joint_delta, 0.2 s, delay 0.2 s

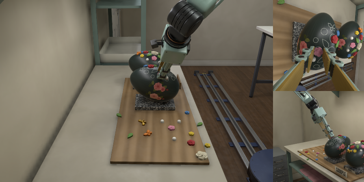R joints -30 50 75 -40 73 50, 893 254 1065, 15 -63 -76, -8 -78 62, 27. Torso joints 149. Base. Camera 965 1257 1446, 4 -90 -43, -100 -4 -1

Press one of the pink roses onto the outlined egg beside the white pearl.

R499499500500501500515 B500500500
